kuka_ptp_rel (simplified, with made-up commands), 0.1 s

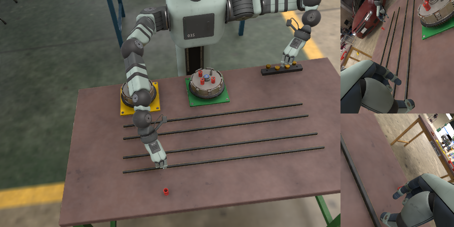R joints 106 20 39 46 22 -28 -57, 711 -238 60, 0 -1 -100, 94 35 0, 18, tips 13 18 104, 12 61 105, 6 37 62, -9 34 55. L joints 141 94 73 121 84 -26 -102, 356 349 159, 0 0 -100, -66 75 0, 20, tips 13 -17 105, 13 -62 105, 5 -36 62, -8 -34 55. Torso joints 663. Base. Camera 1279 -171 1052, -63 -1 -78, 9 99 -9

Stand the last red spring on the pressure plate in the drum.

R: PTP_REL {A1 0.40, A2 0.32, A3 0.07, A4 0.82, A5 0.09, A6 0.42, A7 -0.01}
R: GRIP(18.3)
L: PTP_REL {A1 0.17, A2 0.26, A3 0.22, A4 0.28, A5 0.28, A6 -0.08, A7 0.04}
SET_base({forward 21.1, left -0.5, turn_left -0.09})
